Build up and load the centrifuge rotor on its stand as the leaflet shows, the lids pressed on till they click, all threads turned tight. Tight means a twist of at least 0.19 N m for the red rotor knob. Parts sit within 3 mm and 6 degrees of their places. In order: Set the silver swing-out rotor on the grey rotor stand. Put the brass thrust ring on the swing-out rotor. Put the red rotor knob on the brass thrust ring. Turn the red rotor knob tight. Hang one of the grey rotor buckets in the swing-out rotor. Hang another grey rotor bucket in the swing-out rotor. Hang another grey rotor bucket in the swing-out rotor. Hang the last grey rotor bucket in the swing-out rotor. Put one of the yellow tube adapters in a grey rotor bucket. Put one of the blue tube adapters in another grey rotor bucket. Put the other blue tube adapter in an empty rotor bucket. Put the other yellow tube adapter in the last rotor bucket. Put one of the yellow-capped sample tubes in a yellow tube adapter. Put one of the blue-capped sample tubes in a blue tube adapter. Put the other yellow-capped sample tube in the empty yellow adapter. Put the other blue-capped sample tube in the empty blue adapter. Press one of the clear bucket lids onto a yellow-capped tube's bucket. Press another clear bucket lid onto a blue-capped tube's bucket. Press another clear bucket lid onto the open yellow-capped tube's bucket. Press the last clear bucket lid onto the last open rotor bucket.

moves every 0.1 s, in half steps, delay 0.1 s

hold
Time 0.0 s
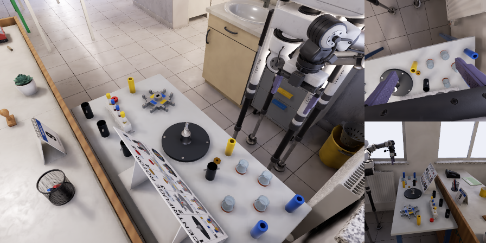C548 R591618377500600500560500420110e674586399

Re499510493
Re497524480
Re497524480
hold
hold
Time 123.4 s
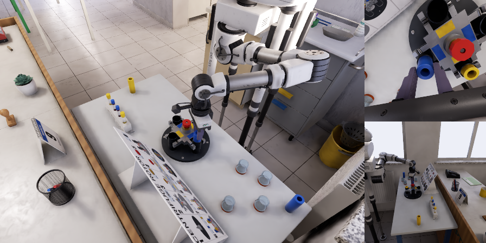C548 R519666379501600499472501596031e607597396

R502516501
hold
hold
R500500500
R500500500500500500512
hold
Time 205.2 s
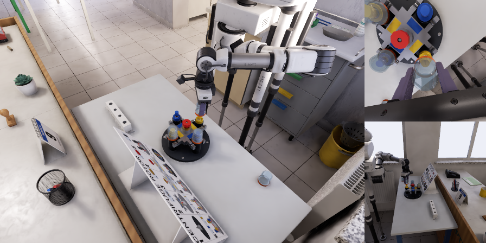C548 R523655404501600500492500600041e613594402

R500544500
R500550500
R500546500499500502500
R500536500
R500526500
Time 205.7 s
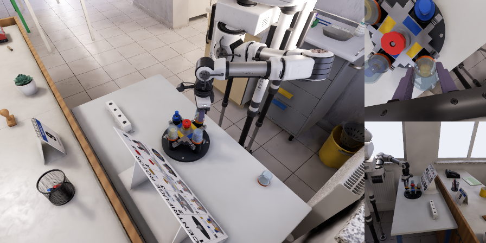C548 R523665404500600500492500600041e612598401

R500520500
R500518500
R500524500
R500530500
R500530500
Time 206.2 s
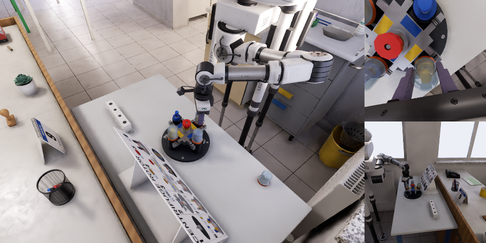C548 R523669404500600500492500600041e612600400

hold
hold
hold
R502512501
R502506501
R500502500
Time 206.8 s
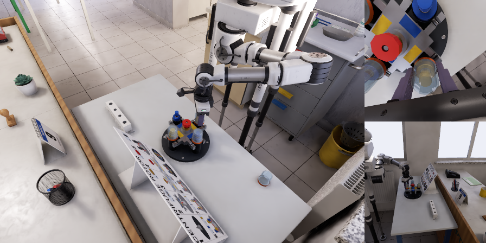C548 R523670404500600500492500600041e612600400

R501500498501500498513
hold
hold
hold
hold
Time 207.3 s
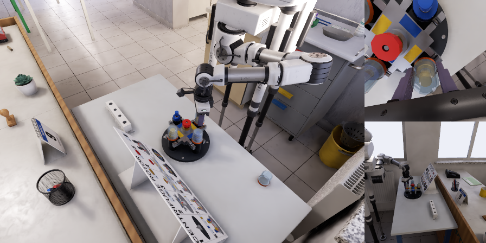C548 R523670404500600500492500600041e612600400

hold
R500496500
R500476500
R501450498
R508426493
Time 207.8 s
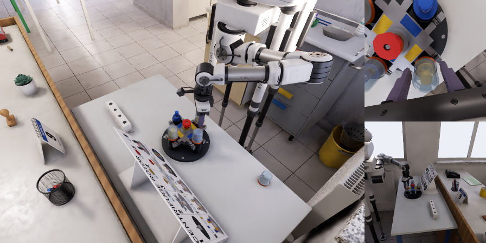C548 R523668403500600500492500600054e612599400

R520418483
R543440459
R565470439500500500504
R574492430
R577504429500500500505
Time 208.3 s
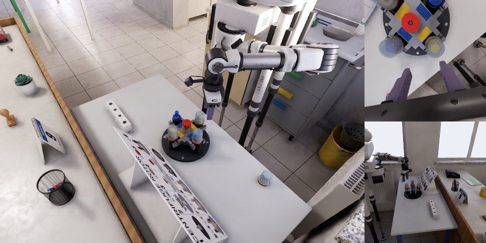C548 R532652395500600500492500600054e621596410

R577514429
R575522428501500498507
R574530430
R573534432498500499503
R573536432
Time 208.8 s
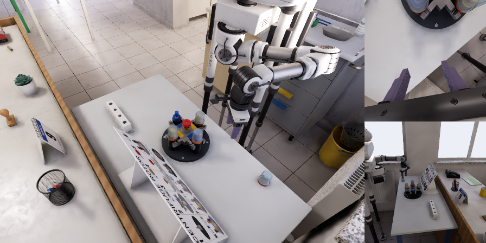C548 R553656376500600501492499600061e631605420

R571540431
R569542432
R570544435
R570544435
R566542437
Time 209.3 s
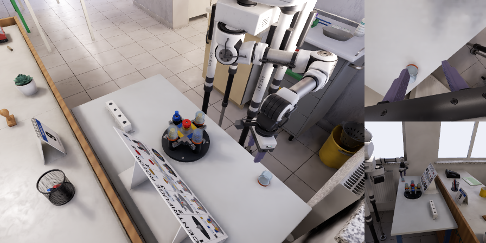C548 R572667358500600501492499600063e634612423

R553534449
R537526463
R519514481
hold
hold
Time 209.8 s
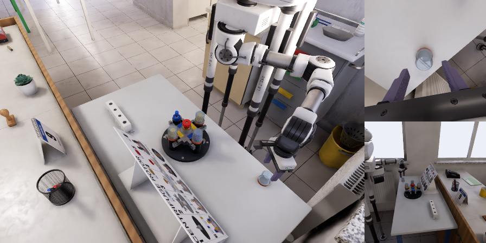C548 R585675346500600501492499600063e634617422

hold
hold
hold
R496524498
R497548496
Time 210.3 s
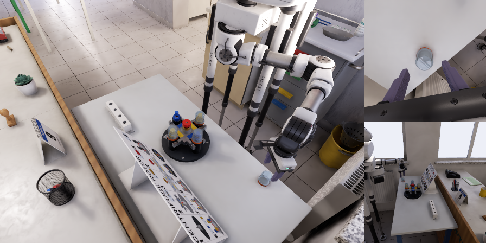C548 R585676346500600500492500600063e634617422

R497558496
R498556499
R500544500
R500530500
R500516500e500512500
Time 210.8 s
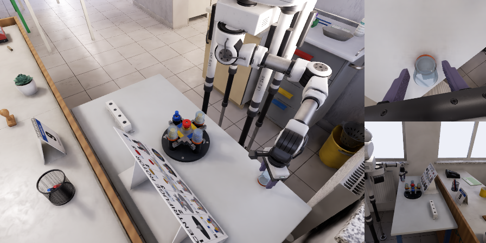C548 R585690346500600500492500600063e633623421

Re501510503
hold
hold
hold
hold
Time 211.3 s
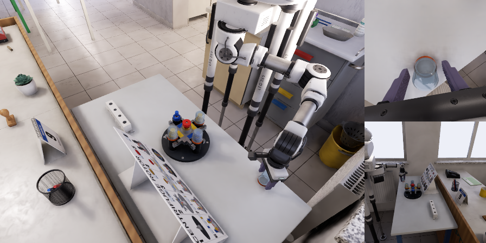C548 R585691346500600500492500600063e633625421

R502500501500500500460
R502500501500500500460
R500500500500500500460
hold
R500500500500500500460
R500500500500500500490
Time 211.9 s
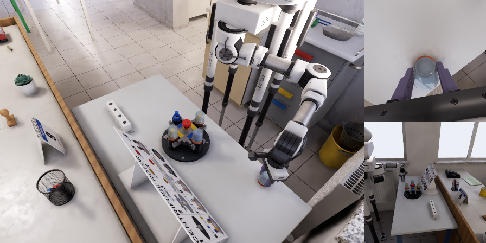C548 R585691346500600500492500600043e633625421

R500486500500500500490
R500460500500500500490
R499430502
R495408504
R492396507
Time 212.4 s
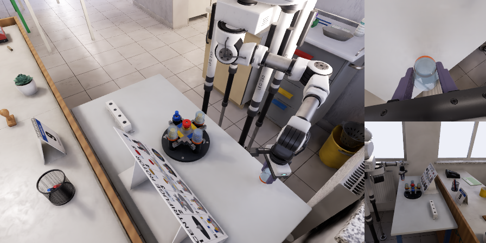C548 R585682346500600500492500600041e634621422

R486392509
R478396513
R466402523
R450424535
R431454550
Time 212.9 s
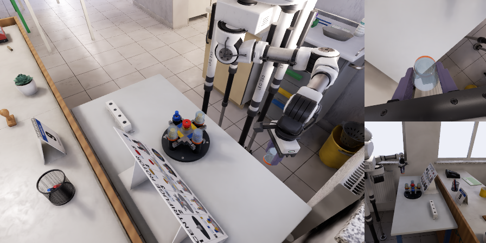C548 R579654350500600500492500600041e632606422

R418480559
R413494564
R413500564
R412500563
R412500563
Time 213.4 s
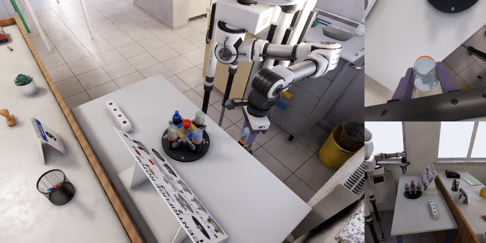C548 R558648365500600500492500600041e629600419

R411502564
R411500564
R412500563
R412500563502500501500
R413500564
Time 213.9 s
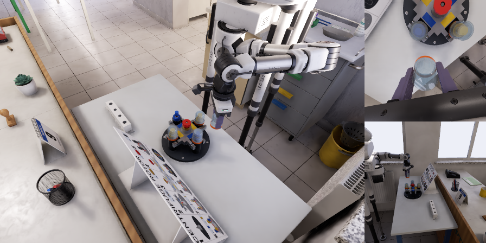C548 R533648382500600500492500600041e619594408

R412500563
R412500563e421496444
R413506564e414514440
R414514562e408504446
R430524549e419496461
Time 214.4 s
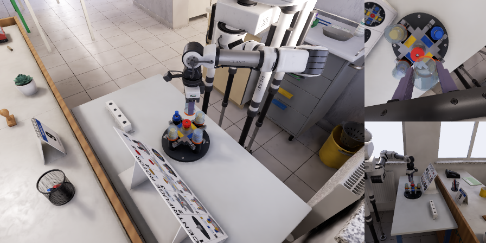C548 R509648399501600500492500600041e599591394

R459536531
R482534513
R494516504
hold
hold
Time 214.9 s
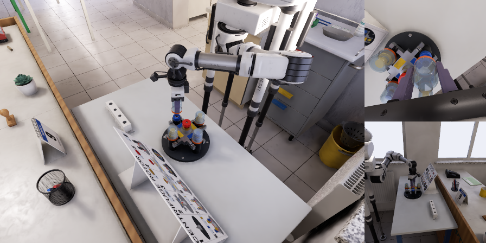C548 R498655407500600500492500600041e586591387

hold
R500524500
R499546502
R499552502
R500546500
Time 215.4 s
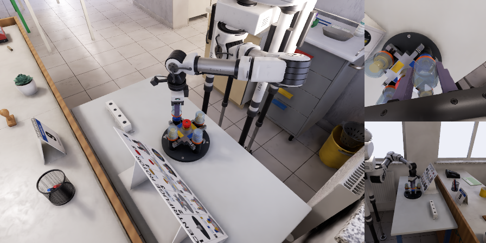C548 R498661407500600500492500600041e585593386

R502534501
R502524501
R500520500
R500520500
R500522500
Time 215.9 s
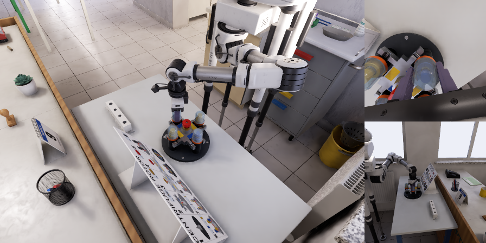C548 R498669407500600500492500600041e584596385

R500528500501500498500
R500528500
hold
hold
hold
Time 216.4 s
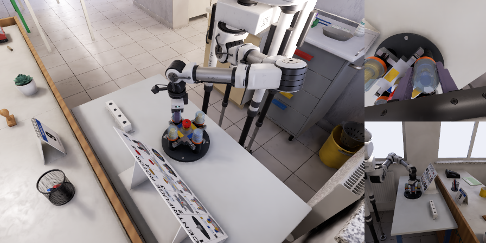C548 R498670407500600500492500600041e584597384

R500512500
R500506500
R500502500
R500500500500500500513
hold
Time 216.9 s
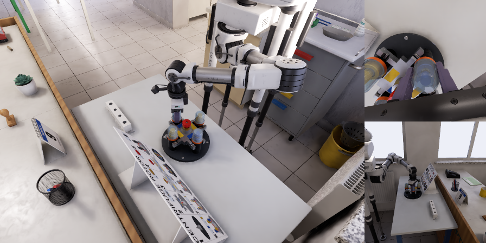C548 R498670407501600500492500600041e584597384

hold
hold
R500496500
R500478500
R500456500500500500506
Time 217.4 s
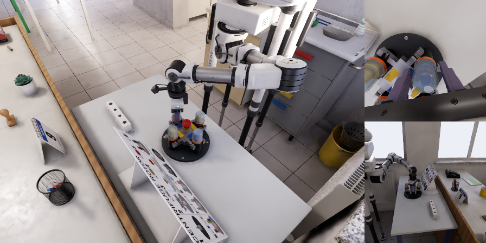C548 R498669407501600500492500600054e584597384

R503432504
R507416508500500500535
R517414524e514488512
R526418536501500498536e516506504
R532424543e518494509
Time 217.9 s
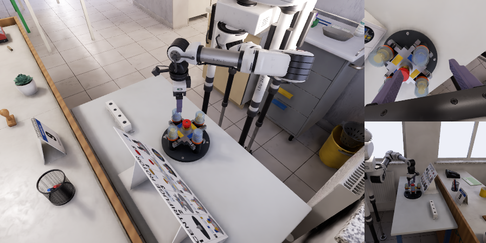C548 R501649411500600500492500600096e587590388

R532428543
R526442536
R519462525
R509482514
hold
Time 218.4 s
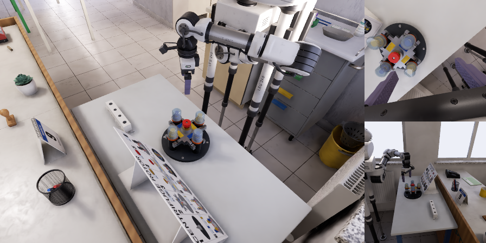C548 R507633420501600500492500600110e592587391

hold
hold
hold
hold
hold
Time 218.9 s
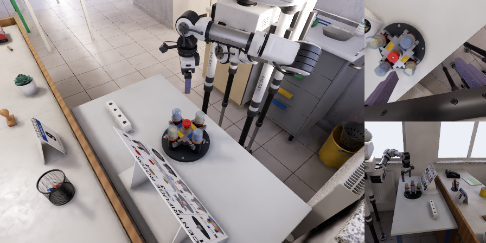C548 R507633420501600500492500600110e591586392

hold
hold
hold
hold
hold
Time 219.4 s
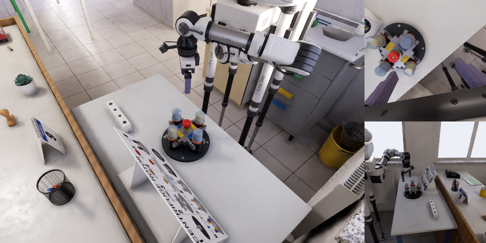C548 R507633420501600500492500600110e591586392

done
